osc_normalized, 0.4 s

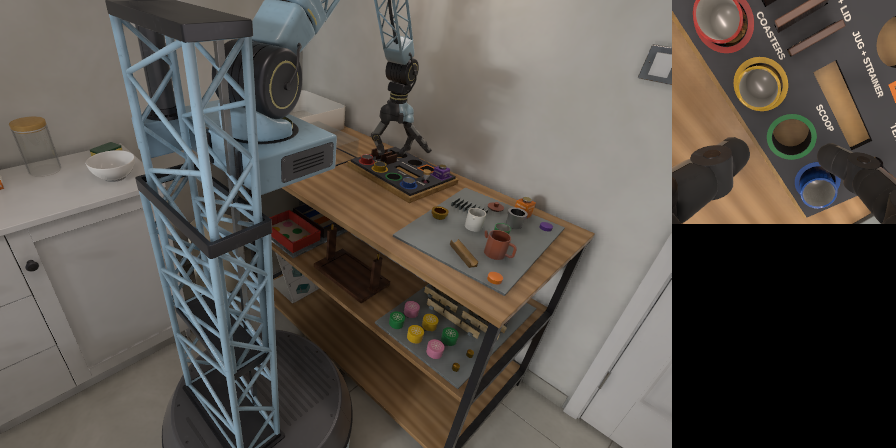R 705 141 910, 2 0 -100, 80 -60 1, 53, tips 0 -39 176, 30 124 158, 0 37 178, -30 123 158. Base. Camera -412 -721 1499, 59 59 -55, 73 -68 5

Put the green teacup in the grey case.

[-0.042, -0.680, 0.077, 0.003, -0.002, -0.066, 0.30, 0.000, 0.000, 0.000, 0.000, 0.004, -0.006, 0.000, 0.000, 0.000, 0.000, 0.011, -0.010, 0.000, 0.000, 0.000]
